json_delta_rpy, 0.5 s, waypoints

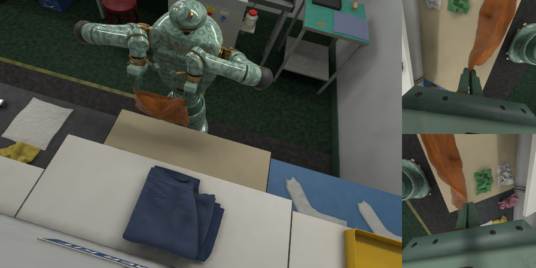R 447 -116 383, 35 0 -94, 94 0 35, 2. L 449 124 378, 33 1 -94, -94 0 -33, 4. Base. Camera 1011 243 1198, -46 -3 -89, -26 96 10

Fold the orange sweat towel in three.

{"right": {"position": {"x": 10.1, "y": -5.9, "z": -14.2}, "rotation": {"roll": 0.0, "pitch": -0.6, "yaw": 0.0}, "grip": 0.00}, "left": {"position": {"x": 9.9, "y": 4.8, "z": -13.5}, "rotation": {"roll": 0.0, "pitch": -0.7, "yaw": 0.0}, "grip": 0.00}, "base": {"forward": 0.2, "left": 0.0, "turn_left": 0.0}}
